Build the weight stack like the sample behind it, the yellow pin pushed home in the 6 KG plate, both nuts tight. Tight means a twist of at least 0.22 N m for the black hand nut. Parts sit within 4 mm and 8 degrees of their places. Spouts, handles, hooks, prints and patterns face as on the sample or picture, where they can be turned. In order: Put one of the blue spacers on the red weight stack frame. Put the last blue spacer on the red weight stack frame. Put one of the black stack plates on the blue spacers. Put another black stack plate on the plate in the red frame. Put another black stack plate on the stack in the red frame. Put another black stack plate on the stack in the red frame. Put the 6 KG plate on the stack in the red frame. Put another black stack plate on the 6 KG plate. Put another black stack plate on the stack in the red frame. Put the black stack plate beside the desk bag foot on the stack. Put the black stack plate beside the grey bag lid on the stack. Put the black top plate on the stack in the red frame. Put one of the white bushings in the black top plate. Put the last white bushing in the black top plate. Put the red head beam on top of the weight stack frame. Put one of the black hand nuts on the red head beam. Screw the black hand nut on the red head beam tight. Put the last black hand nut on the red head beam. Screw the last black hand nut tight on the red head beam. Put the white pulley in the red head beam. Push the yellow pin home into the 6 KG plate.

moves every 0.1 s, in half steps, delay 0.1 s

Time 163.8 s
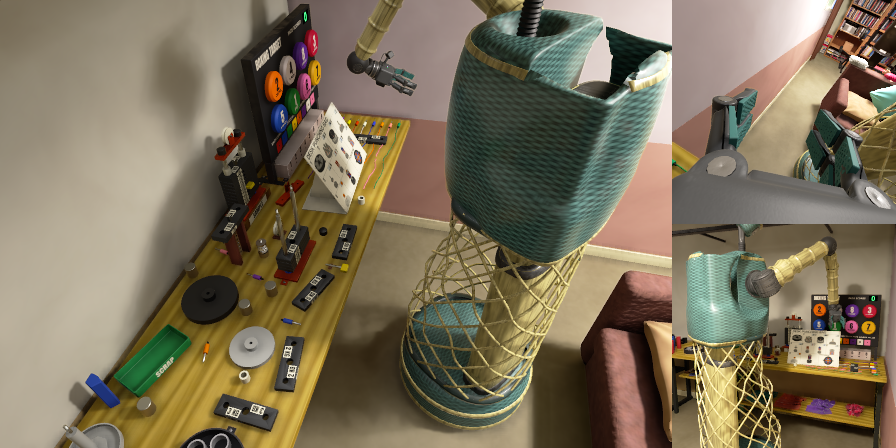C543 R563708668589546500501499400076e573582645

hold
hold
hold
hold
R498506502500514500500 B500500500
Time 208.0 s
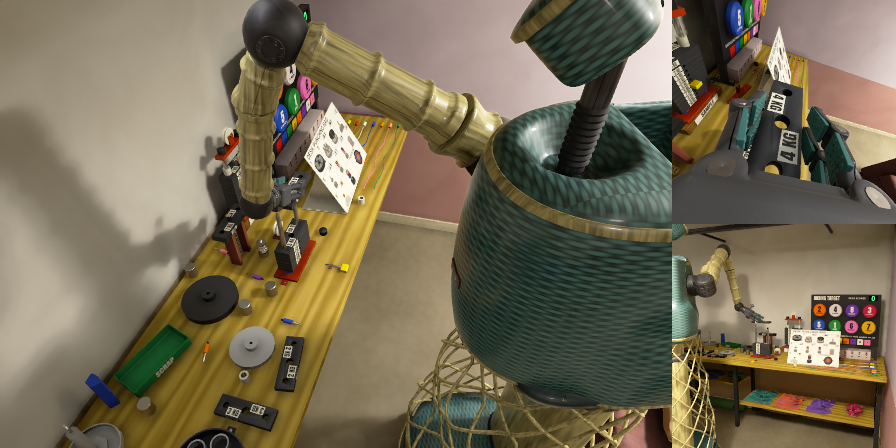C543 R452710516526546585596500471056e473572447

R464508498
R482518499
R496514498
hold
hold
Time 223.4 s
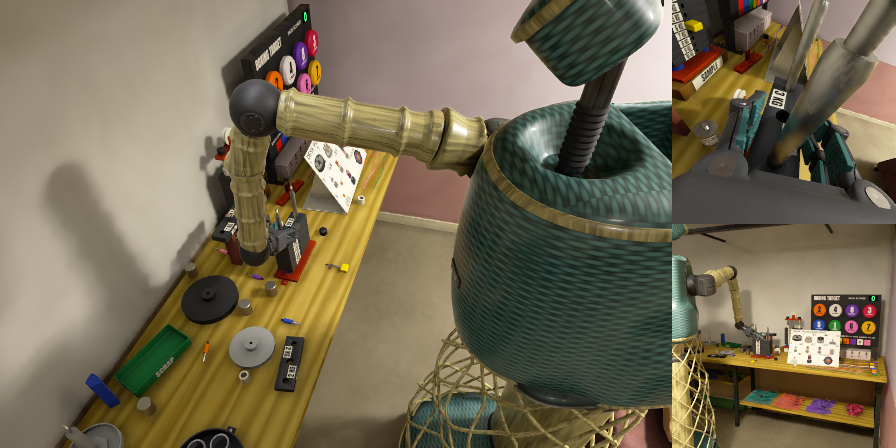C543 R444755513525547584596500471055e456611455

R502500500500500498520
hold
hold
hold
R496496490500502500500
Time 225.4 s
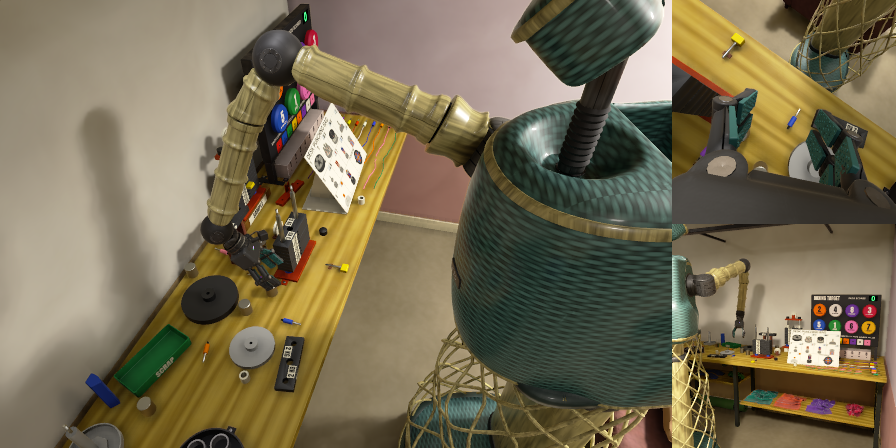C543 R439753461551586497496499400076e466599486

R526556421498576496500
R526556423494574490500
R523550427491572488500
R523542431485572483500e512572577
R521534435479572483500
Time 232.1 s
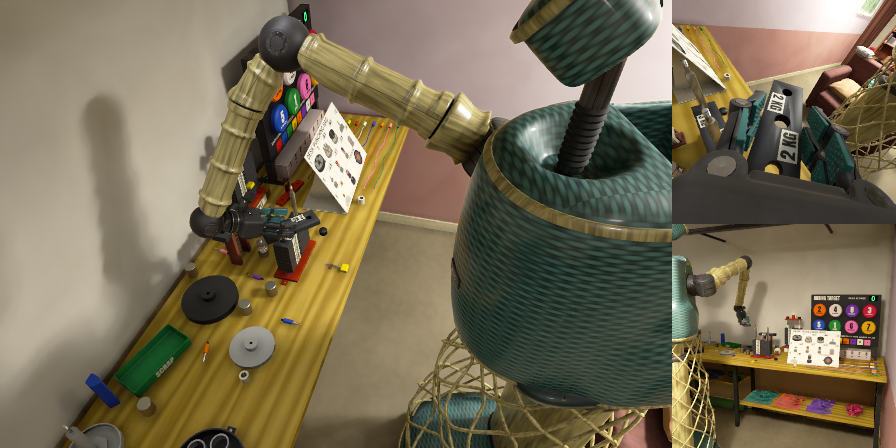C543 R451716485574547548554500416056e471592491

R479462611502426498500e535442512
R481482599500434498500e531456516
R484500579500446498500e521474515
R490514548502466500500
R495518520502484500500
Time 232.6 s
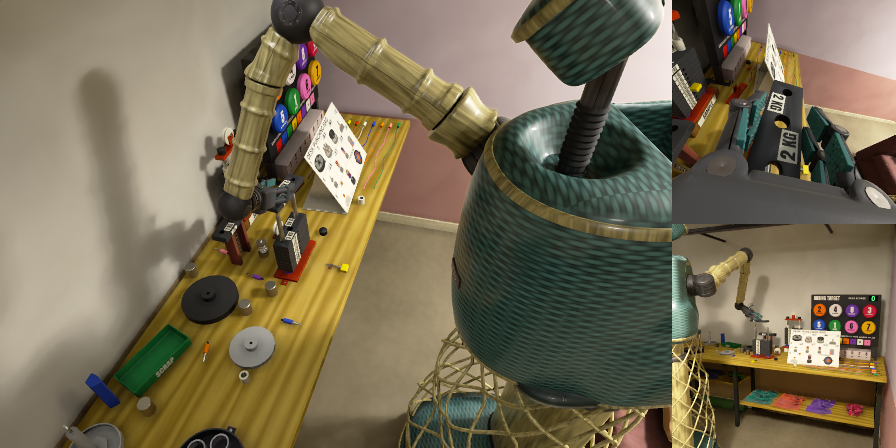C543 R446710513532547582593501463056e479579494

R498510502502494498500
hold
hold
hold
hold
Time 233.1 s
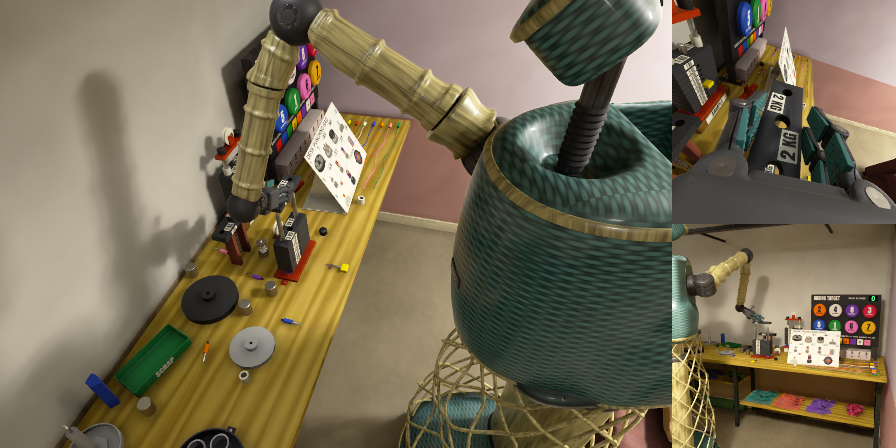C543 R445714516526546585596501471056e478580494

hold
hold
R500492496
hold
hold
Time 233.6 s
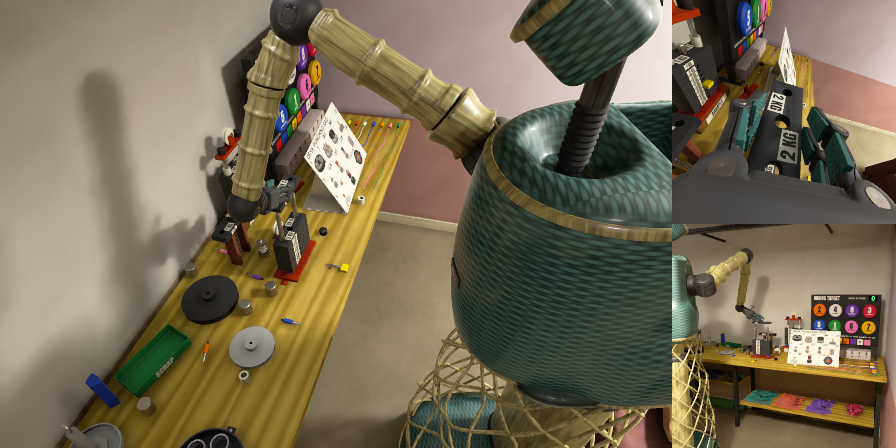C543 R445714516526546585596501471056e478580494

hold
R502504496
R502512498504500498500
R500522498e484526497
R500528496e484530501
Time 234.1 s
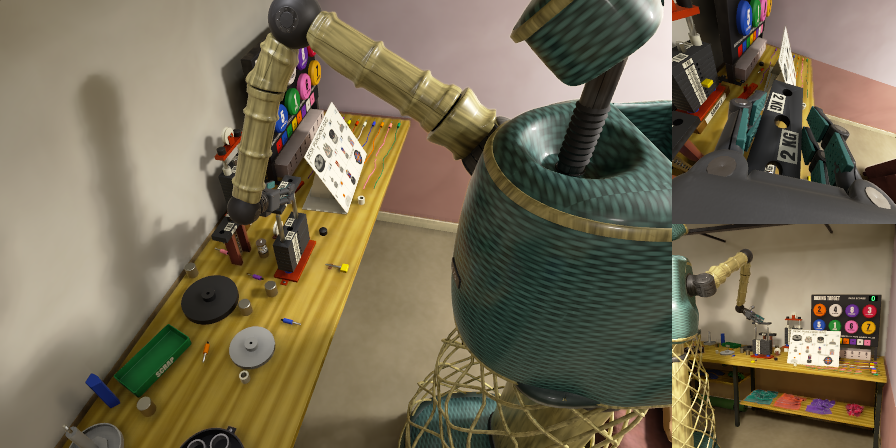C543 R445716516526545585596500471056e477582493

R502532496e484528497
R502532498e484528493
R500534496e482532493
R500536496e482532493
R502540498e480536491
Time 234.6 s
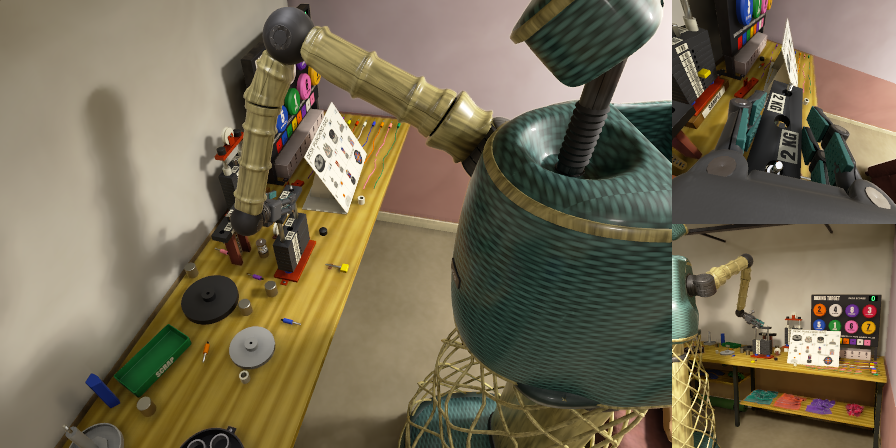C543 R445726516526545585596500470056e472590493

R502544498
R500546496
R502546496
R502544496e484542497
R502544498e486542499
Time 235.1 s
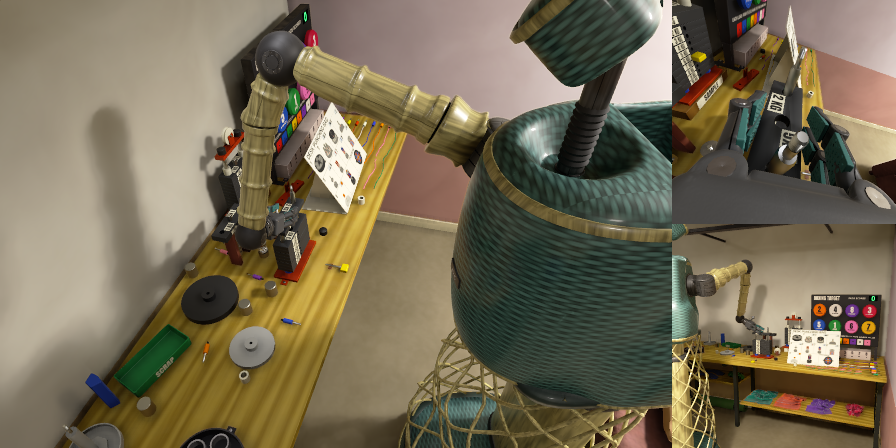C543 R445740516526545585596500470056e467601491

R502544500
R500538498500500500500
R500526496
R502516496
R502504498
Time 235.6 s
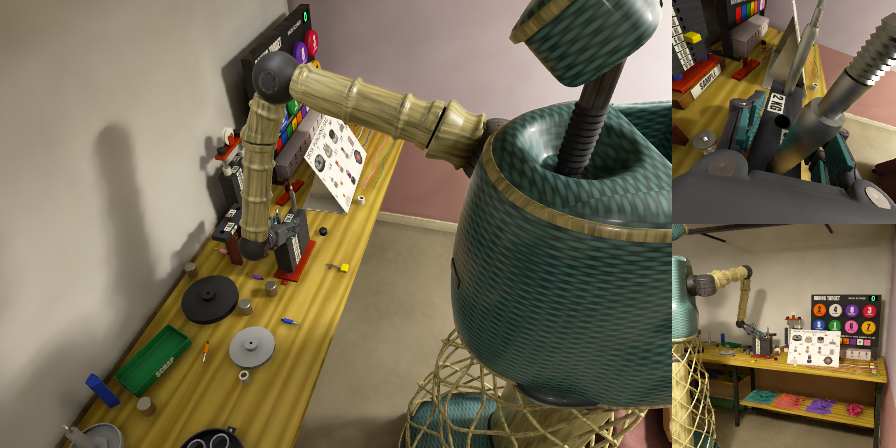C543 R445751516527546585595500470056e463611490

hold
hold
R500500498498500500520
hold
hold
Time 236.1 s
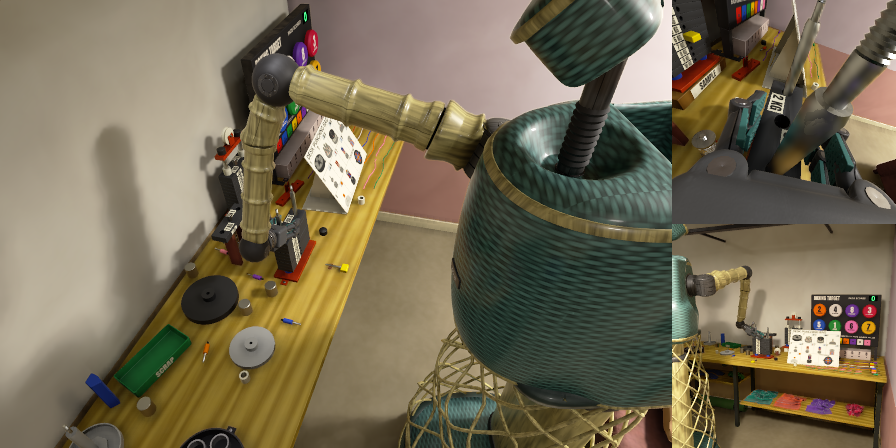C543 R445752516526545585596500470060e463613489

hold
R500498498
R497494486
R492488468e497496488
R481472441e495486476
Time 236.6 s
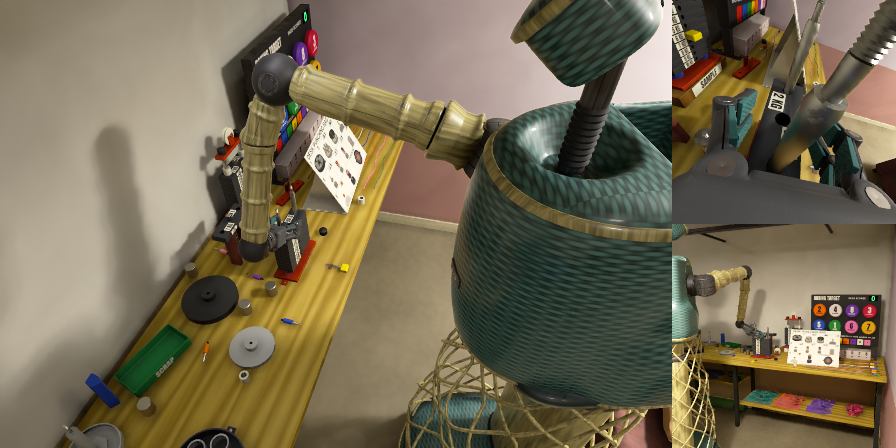C543 R444751514526546585596500470076e463612488

R470458420e494476462
R460440416e498464458
R453428426e502458460
R448430455e505460474
R441444487e505474488
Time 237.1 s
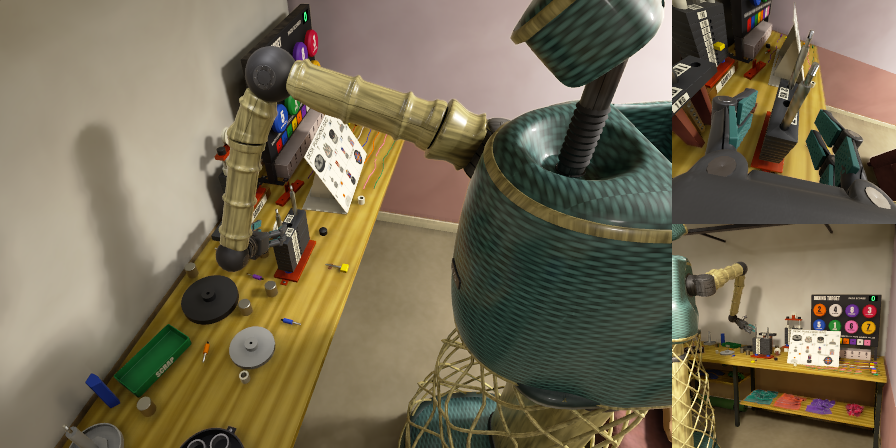C543 R434737495526546585596500471076e462605479

R431472519e500502502
R420494542e496522508
R413514562e489544512
R408522574e487554513
R408518582e489556516
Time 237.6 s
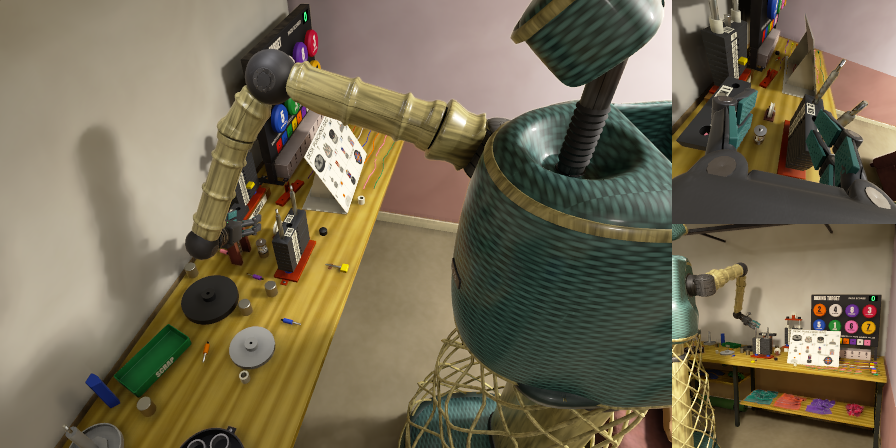C543 R413733504527546585595500470076e461606480

R412508582e493550516
R429506569e495544514
R448508550e496538508
R469518529e494534500
R485524513e496528500
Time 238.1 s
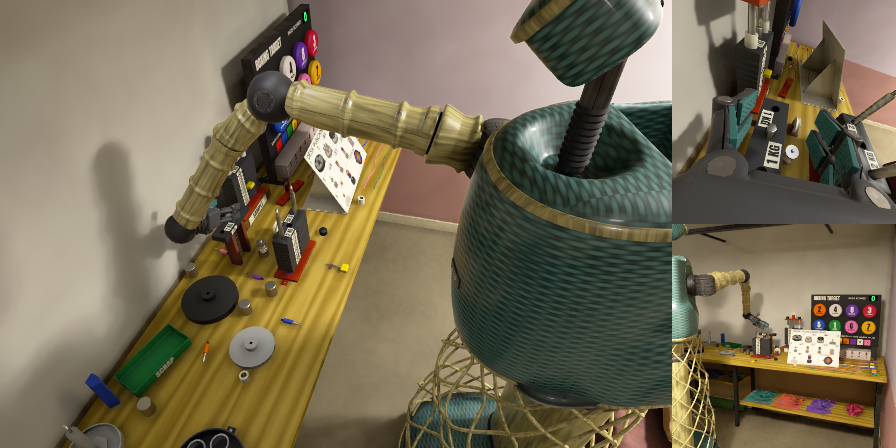C543 R394736522527546585595500470076e459620483

R496516504
hold
R502500500
hold
hold
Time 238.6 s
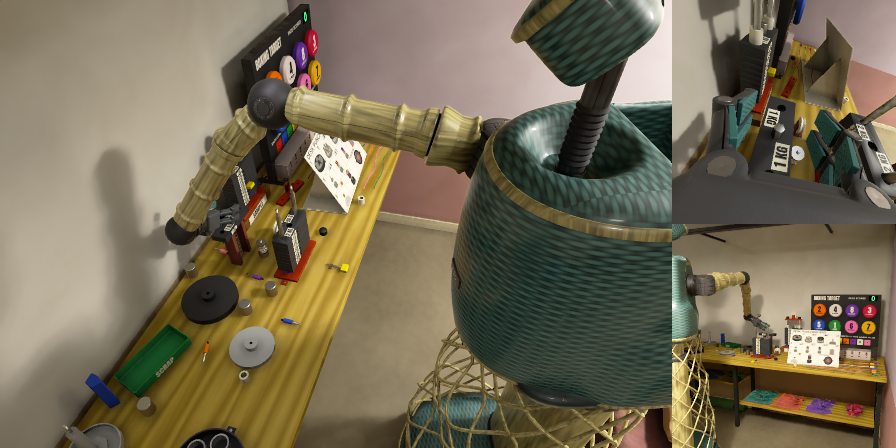C543 R393739523526546585596500470076e458624483

hold
R500512498
R500528498500498502500
R500540498
R500544500
R502538500
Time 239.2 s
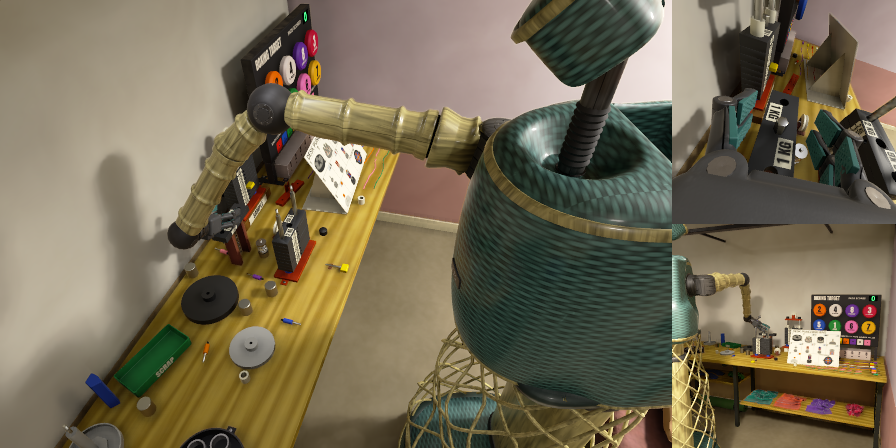C543 R393744523525546585596501471076e458628482

R500524500
R500510498
Re502504506
hold
R502498500500500500460
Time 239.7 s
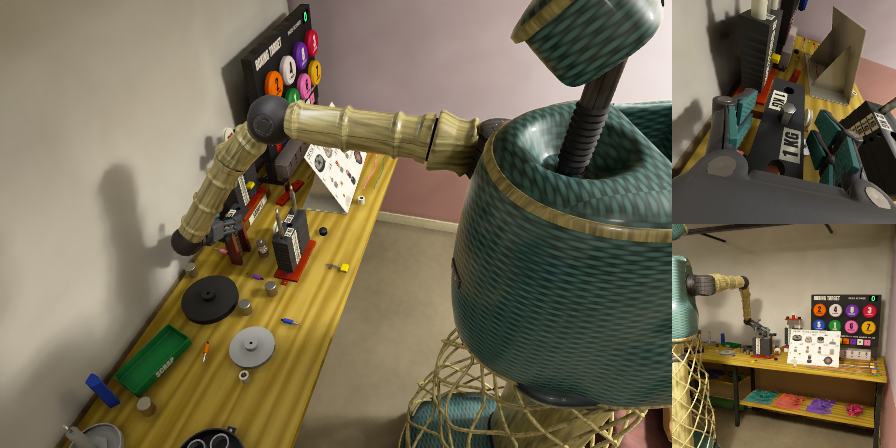C543 R393750523525546585596501471076e457633481

R502498500500500500460
R502500498500500500460
R500500498500500500460
R500498498500500500490
R500498498500500500490
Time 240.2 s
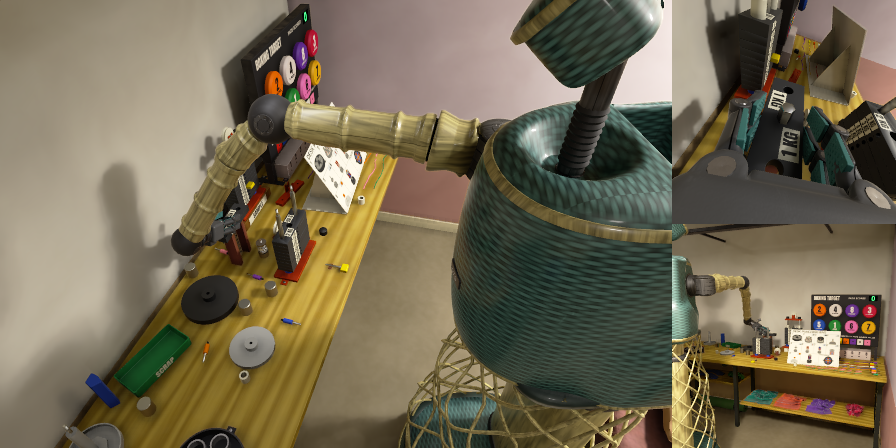C543 R393750523525546585596501471055e457633481

R500498498500500500490
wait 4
R500482498
R504462498
R514422497e509432514
R532392494e517404519
R555376485e529380521
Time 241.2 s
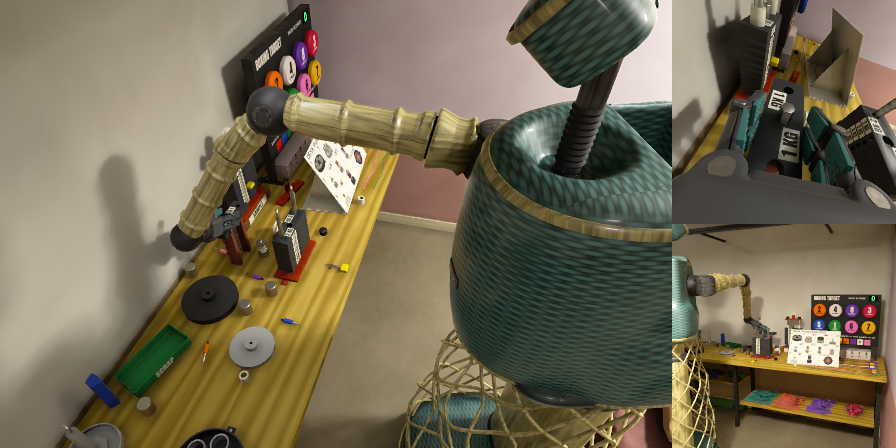C543 R394744523525547585596500472055e458626483

R577386480e535382522
R591400480e543386524
R599414485e545398522
R597416489e547406520
R591414490504502500500e549412520
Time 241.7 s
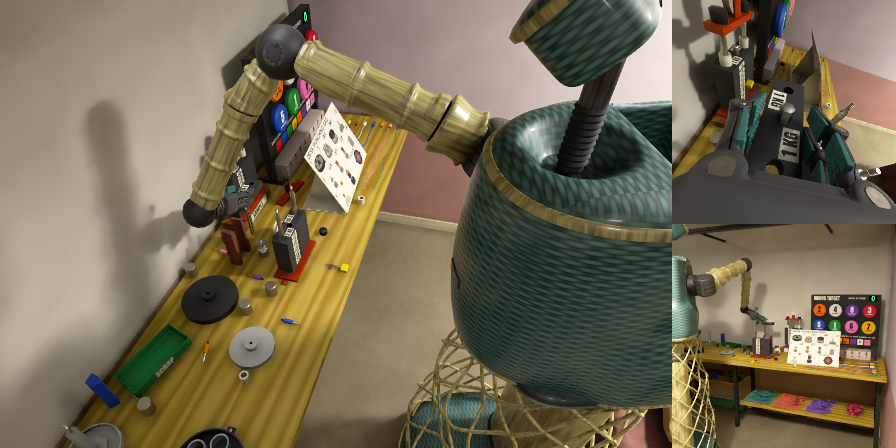C543 R414718519524547585596501472055e469595490

R593418488e551418518
R599428485e553424517
R591452486
R573478489
R542504492
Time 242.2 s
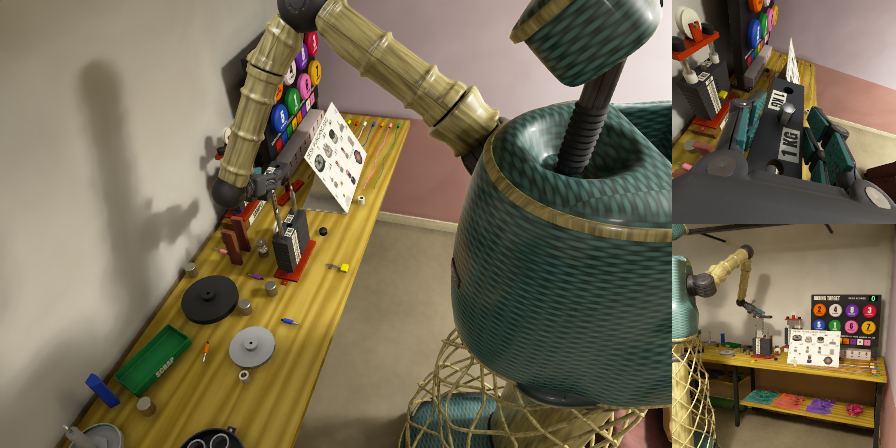C543 R439701517524547585596501472055e483574496

R518518493e488516497
R504512494
R502500496
hold
hold
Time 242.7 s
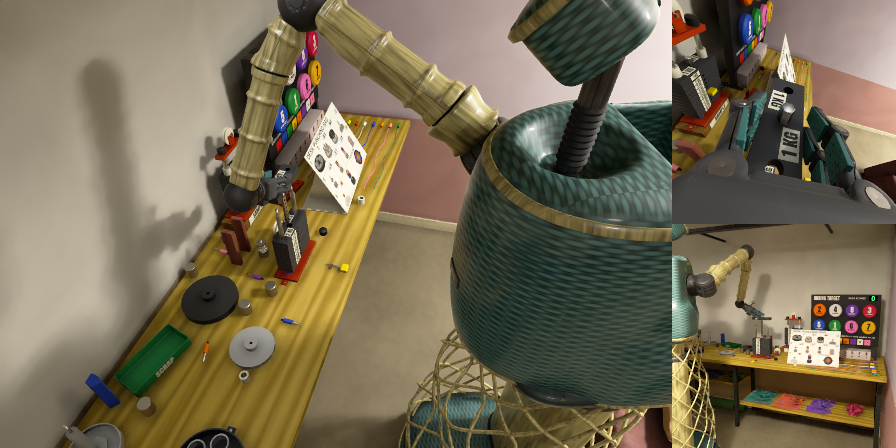C543 R445705516525547585596501471055e483574497

hold
R500492496504500498500
R500498496
R502506496504500498500
R502514494504500498500
